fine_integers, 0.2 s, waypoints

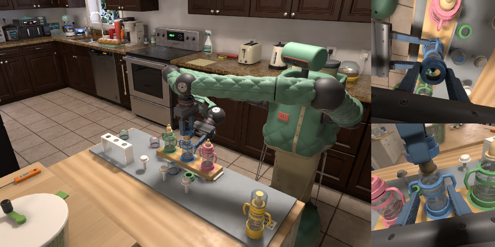R 716 -258 107, 95 -1 -30, -1 -100 0, 53. L 744 -260 183, 0 0 -100, 100 -1 0, 47. Base. Camera 1521 376 721, -69 -57 -45, -63 78 -1
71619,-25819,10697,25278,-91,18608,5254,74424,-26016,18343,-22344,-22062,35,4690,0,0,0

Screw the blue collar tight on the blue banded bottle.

72750,-25792,10397,25282,-74,18619,5254,74455,-26057,16854,-22347,-22071,52,4177,4,0,1
